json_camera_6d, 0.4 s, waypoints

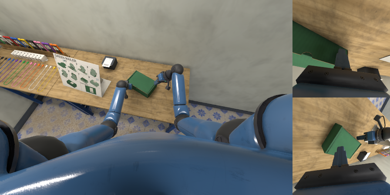R 76 -114 837, -52 25 82, -84 4 -54, 0. L -160 -100 975, 6 -6 100, -99 -11 5, 0. Base. Camera 879, 0 -44 -90
{"right": {"position": [0.076, -0.114, 0.837], "rotation": [0.164, 0.968, -0.188, -0.840, 0.037, -0.542], "gripper": 0.000}, "left": {"position": [-0.160, -0.100, 0.975], "rotation": [-0.103, 0.992, 0.070, -0.993, -0.107, 0.050], "gripper": 0.000}, "base": [0.000, 0.000, 0.000]}

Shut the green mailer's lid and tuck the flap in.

{"right": {"position": [0.076, -0.114, 0.837], "rotation": [0.164, 0.968, -0.188, -0.839, 0.037, -0.542], "gripper": 0.000}, "left": {"position": [-0.165, -0.114, 0.968], "rotation": [-0.108, 0.992, 0.071, -0.992, -0.112, 0.054], "gripper": 0.000}, "base": [0.000, 0.000, 0.000]}
